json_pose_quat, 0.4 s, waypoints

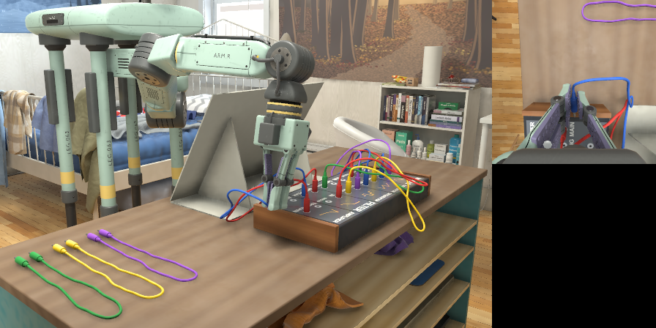R 826 -261 92, 0 -19 -98, -100 -2 0, 10. Base. Camera 1338 -927 368, -64 73 -24, 76 65 0
{"arm": {"position": [0.826, -0.261, 0.092], "rotation": [0.066, 0.712, -0.696, 0.067], "gripper": 0.010}, "base": [0.000, 0.000, 0.000]}

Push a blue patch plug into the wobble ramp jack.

{"arm": {"position": [0.819, -0.263, 0.062], "rotation": [0.062, 0.703, -0.705, 0.063], "gripper": 0.006}}
